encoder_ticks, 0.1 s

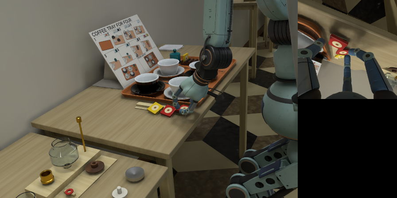R joints -58 24 138 -93 41 68, 279 250 805, 56 -12 -82, 22 97 1, 45, tips 0 -69 147, 10 6 147, -10 6 147. Torso joints 190. Base. Camera -157 1152 1305, 49 -77 -41, -87 -49 -11
1391,2326,3614,985,2519,2823,45,0,-69,147,10,6,147,-10,6,147,190,0,0,2048

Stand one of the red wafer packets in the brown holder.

1395,2355,3612,948,2520,2867,46,0,-69,147,10,6,147,-10,6,147,190,0,0,2048
